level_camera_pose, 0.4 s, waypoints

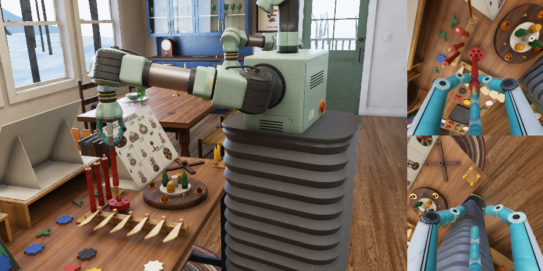R 113 316 1606, 0 100 0, 100 0 -9, 44, tips 0 -30 146, 26 15 147, -26 15 147. L -334 401 1228, -1 100 0, 75 1 66, 16, tips 0 14 146, 14 -8 146, -15 -9 146. Base. Camera 672, -1 30 95, 100 3 0
R528579651500600500600500491044t500500500i500500500m500500500 L417600557499600500575501566016t500500500i500500500m500500500 B500500500

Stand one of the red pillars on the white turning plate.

R528579652500600500600500491044t500499500i500500499 L453599578499600500576500566001t500488494i484507491m516509491
